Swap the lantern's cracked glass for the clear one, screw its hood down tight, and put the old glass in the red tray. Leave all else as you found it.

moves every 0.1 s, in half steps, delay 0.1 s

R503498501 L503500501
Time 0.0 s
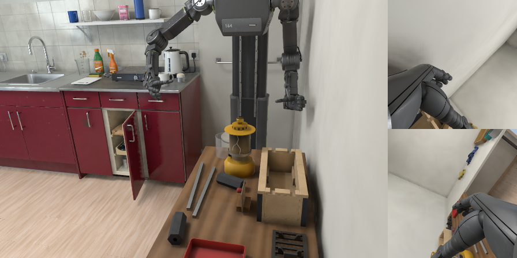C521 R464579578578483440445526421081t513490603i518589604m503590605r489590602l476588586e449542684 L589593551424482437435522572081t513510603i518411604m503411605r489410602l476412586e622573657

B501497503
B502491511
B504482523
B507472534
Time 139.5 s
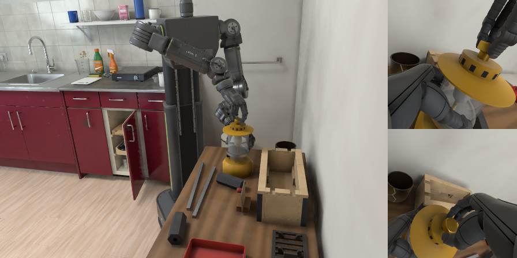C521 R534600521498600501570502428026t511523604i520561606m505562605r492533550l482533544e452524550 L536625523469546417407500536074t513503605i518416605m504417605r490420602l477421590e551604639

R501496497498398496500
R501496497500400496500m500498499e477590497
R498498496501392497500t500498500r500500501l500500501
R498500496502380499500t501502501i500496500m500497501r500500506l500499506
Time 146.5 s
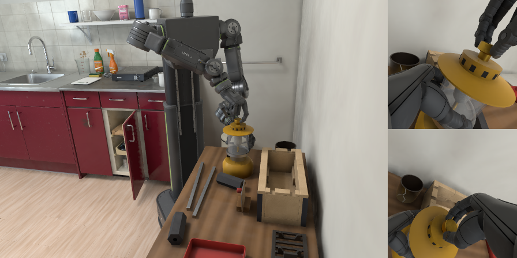C521 R535599521500600500577500437018t510525604i520555605m505558605r492536547l482535543e450523550 L536625523468546417407500536074t513503605i518416605m504417605r490420603l477421590e551604639

R496502502498520501500t512534482
R496502502498536501500
R498502501500534500500
hold
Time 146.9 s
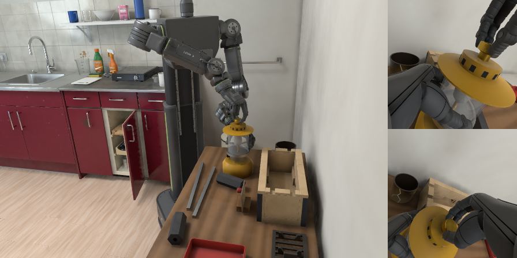C521 R534599521500600499569499428018t512526604i521555605m505558605r492536547l482535543e450523550 L536625523468546417407500536074t513503605i518416605m504417605r490421603l477421590e551604639

Lr499502500
hold
hold
R497502503501520502500
R497502503501536502500e525500502
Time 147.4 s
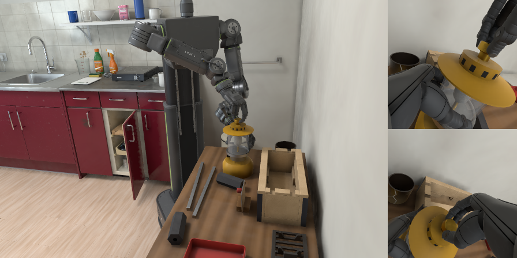C521 R535599521501600500565499424019t512525604i521555605m505558605r492536547l482535543e451524550 L536625523468546417407500536074t513503605i518416605m504417605r490420602l477421590e551604639

R499502503501532502500
hold
hold
hold
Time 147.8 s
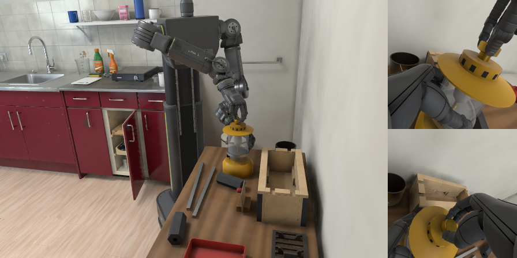C521 R535599521500600500553500415018t512526604i521555605m505558605r492536547l482535543e454523551 L536625523468546417407500536074t513503605i518416605m504417605r490420602l477421590e551604639

R497502503500516500500
R497502503500526500500
R497502503500524500500
R497502503501514502500
